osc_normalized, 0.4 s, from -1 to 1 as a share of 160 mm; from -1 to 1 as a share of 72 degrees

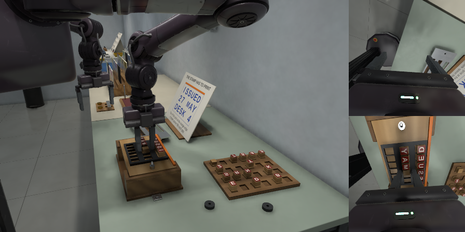R 299 -104 854, 0 0 -100, 91 -41 0, 28. L 330 257 891, 0 0 -100, 99 -13 0, 110. Base. Camera -87 -661 1203, 63 69 -36, 74 -67 -1

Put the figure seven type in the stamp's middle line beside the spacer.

[0.153, -0.100, 0.176, -0.001, -0.001, -0.090, 0.50, 0.000, 0.000, 0.000, 0.000, 0.000, 0.000, -1.00, 0.000, 0.000, 0.000]
